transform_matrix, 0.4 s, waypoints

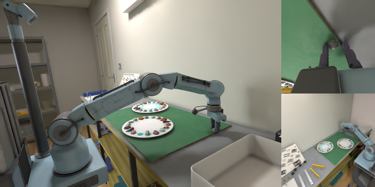R 724 -219 864, 0 0 -100, -42 -91 0, 34. Camera 58 -699 1221, 46 86 -20, 87 -49 -9
matrix: 0.906 -0.422 -0.001 0.724 -0.422 -0.906 0.000 -0.219 -0.001 0.001 -1.000 0.864; gripper: 0.034

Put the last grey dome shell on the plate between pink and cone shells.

matrix: 0.906 -0.423 -0.004 0.724 -0.423 -0.906 -0.002 -0.221 -0.002 0.003 -1.000 0.862
